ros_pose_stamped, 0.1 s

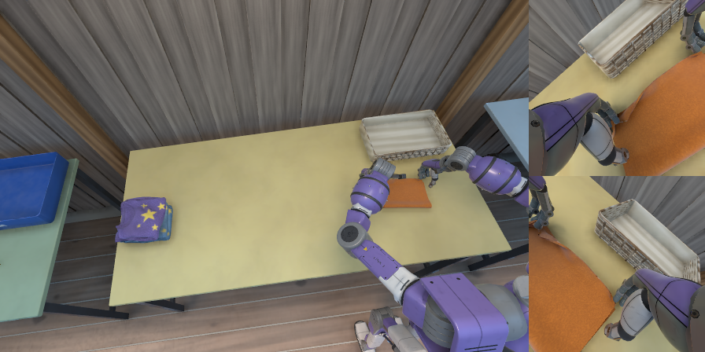R 582 -136 822, -34 -5 -94, 93 13 -34, 42, tips 15 19 125, 21 75 125, 4 75 126, -12 76 121. L 580 117 822, -34 5 -94, -93 13 34, 48, tips 15 -18 124, 21 -80 124, 5 -82 124, -13 -76 122. Base. Camera 78 571 1943, 49 -1 -87, -12 -99 -6
right_pose: {position: {x: 0.5817, y: -0.1360, z: 0.8221}, orientation: {x: -0.645, y: -0.744, z: 0.130, w: 0.114}}
right_gripper: {position: 0.0415}
right_thumb: {thumb_x: 0.0150, thumb_y: 0.0186, thumb_z: 0.1247}
right_index: {index_x: 0.0212, index_y: 0.0750, index_z: 0.1251}
right_middle: {middle_x: 0.0040, middle_y: 0.0752, middle_z: 0.1255}
right_ring: {ring_x: -0.0124, ring_y: 0.0757, ring_z: 0.1215}
left_pose: {position: {x: 0.5797, y: 0.1169, z: 0.8220}, orientation: {x: 0.645, y: -0.745, z: -0.129, w: 0.114}}
left_gripper: {position: 0.0478}
left_thumb: {thumb_x: 0.0148, thumb_y: -0.0184, thumb_z: 0.1242}
left_index: {index_x: 0.0209, index_y: -0.0804, index_z: 0.1238}
left_middle: {middle_x: 0.0047, middle_y: -0.0821, middle_z: 0.1238}
left_ring: {ring_x: -0.0125, ring_y: -0.0758, ring_z: 0.1216}
base: {forward: 0.0000, left: 0.0000, turn_left: 0.000}

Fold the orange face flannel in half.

right_pose: {position: {x: 0.5820, y: -0.1359, z: 0.8230}, orientation: {x: -0.646, y: -0.745, z: 0.122, w: 0.109}}
right_gripper: {position: 0.0417}
right_thumb: {thumb_x: 0.0149, thumb_y: 0.0187, thumb_z: 0.1247}
right_index: {index_x: 0.0204, index_y: 0.0748, index_z: 0.1257}
right_middle: {middle_x: 0.0039, middle_y: 0.0752, middle_z: 0.1257}
right_ring: {ring_x: -0.0128, ring_y: 0.0760, ring_z: 0.1217}
left_pose: {position: {x: 0.5807, y: 0.1176, z: 0.8219}, orientation: {x: 0.647, y: -0.745, z: -0.124, w: 0.105}}
left_gripper: {position: 0.0442}
left_thumb: {thumb_x: 0.0147, thumb_y: -0.0186, thumb_z: 0.1243}
left_index: {index_x: 0.0199, index_y: -0.0794, index_z: 0.1248}
left_middle: {middle_x: 0.0047, middle_y: -0.0751, middle_z: 0.1248}
base: {forward: 0.0000, left: 0.0001, turn_left: 0.000}
